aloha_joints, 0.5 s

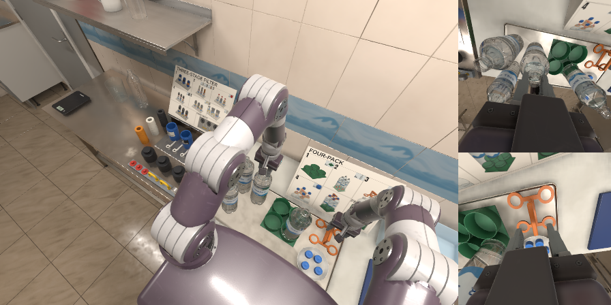R joints 2 77 19 69 0 15 -1, 475 -205 120, 0 0 -100, -2 -100 0, 50. L joints -4 45 18 95 0 22 3, 467 162 303, 0 0 -100, -1 -100 0, 25. Torso joints 991. Base. Camera 8 40 1058, 49 32 -81, 55 -84 0
[-0.067, 0.794, 0.307, 1.659, -0.004, 0.379, 0.056, 0.27, 0.041, 1.343, 0.338, 1.198, 0.008, 0.260, -0.025, 0.53, 0.991, 0.000, 0.000, 0.000]

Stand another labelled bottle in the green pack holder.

[-0.176, 0.696, 0.252, 1.665, -0.001, 0.519, 0.163, 0.00, 0.042, 1.345, 0.338, 1.197, 0.010, 0.260, -0.027, 0.53, 0.992, 0.000, 0.000, 0.000]
